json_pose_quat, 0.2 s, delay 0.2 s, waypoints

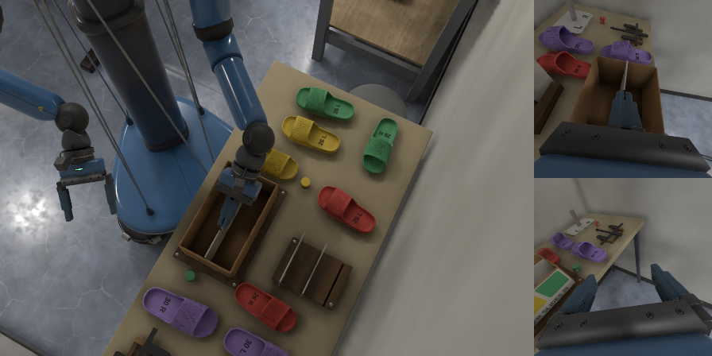R 316 -224 145, 85 -22 -47, -26 -97 0, 94. L 456 58 110, 51 -64 -58, -78 -62 0, 2. Base. Camera 779 24 1367, -29 13 -95, 41 91 0
{"right": {"position": [0.316, -0.224, 0.145], "rotation": [0.065, 0.850, -0.112, 0.511], "gripper": 0.094}, "left": {"position": [0.456, 0.058, 0.110], "rotation": [0.200, 0.801, -0.384, 0.414], "gripper": 0.002}, "base": [0.000, 0.000, 0.000]}

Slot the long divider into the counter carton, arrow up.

{"left": {"position": [0.455, 0.059, 0.103], "rotation": [0.197, 0.800, -0.385, 0.416], "gripper": 0.024}, "base": [0.000, 0.000, -0.001]}
